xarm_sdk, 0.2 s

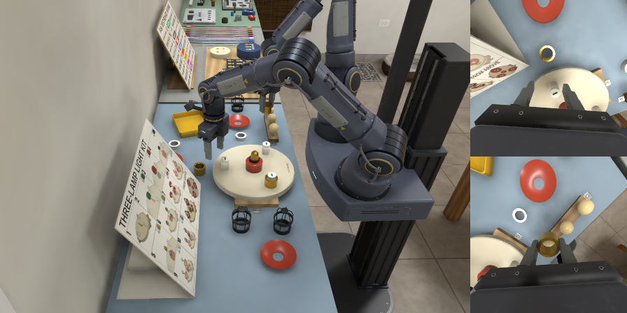R 300 -273 132, 0 -1 -100, -73 -68 1, 41. L 501 -20 115, -1 0 -100, -56 -83 0, 58. Base. Camera 504 967 854, -6 -79 -61, -100 5 2
right.set_servo_cartesian([299.7, -272.9, 132.1, 179.5, -0.3, -46.9])
right.set_gripper_position(314)
left.set_servo_cartesian([501.2, -19.6, 115.3, 179.7, 0.3, -34.3])
left.set_gripper_position(445)
base.move(0.0, 0.0, 0.0)

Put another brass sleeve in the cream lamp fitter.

right.set_servo_cartesian([304.9, -219.1, 129.6, 179.9, 0.0, -38.7])
right.set_gripper_position(221)
left.set_servo_cartesian([536.3, -36.6, 88.8, 179.9, -0.2, -34.3])
